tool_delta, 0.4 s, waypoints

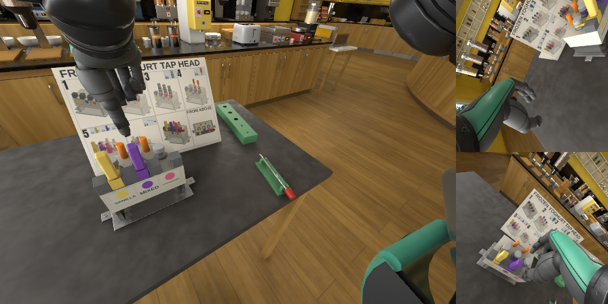R -167 160 249, 1 100 3, -55 -2 84, 20, tips 15 22 125, 15 71 125, 7 43 74, -10 40 66, -21 39 59. L -461 210 82, -26 97 1, 5 2 -100, 38, tips 15 -20 124, 24 -73 125, 6 -73 126, -10 -40 66, -21 -39 59. Base. Head -22 33. Camera 426, 4 66 75, 100 -6 0

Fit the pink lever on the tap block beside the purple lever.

R500500500500500500499t500500500i500500500m500500500r500500500l500500500 L500500501t500501500i500500500m501500500r500500500l500500499 B493483536
